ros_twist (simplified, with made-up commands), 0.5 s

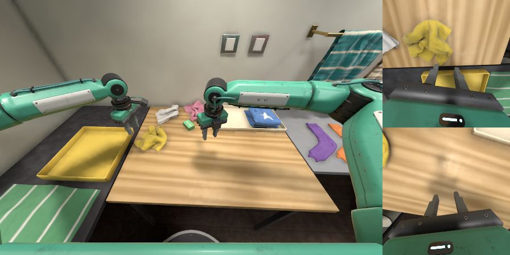R 521 -80 928, 0 -1 -100, 36 -93 1, 39. L 565 270 927, 0 -1 -100, -97 25 0, 39. Base. Head 0 43. Camera 138 1 1337, 73 0 -69, 0 -100 0

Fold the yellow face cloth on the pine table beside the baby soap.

right_twist: {linear: {x: 0.022, y: 0.168, z: -0.038}, angular: {x: -0.01, y: 0.00, z: 0.65}}
right_gripper: {position: 0.036}
left_twist: {linear: {x: 0.067, y: 0.009, z: -0.042}, angular: {x: 0.01, y: 0.00, z: -0.68}}
left_gripper: {position: 0.036}
cmd_vel: {linear: {x: 0.000, y: 0.000}, angular: {z: 0.000}}
head: {pan: 0.00, tilt: 0.00}
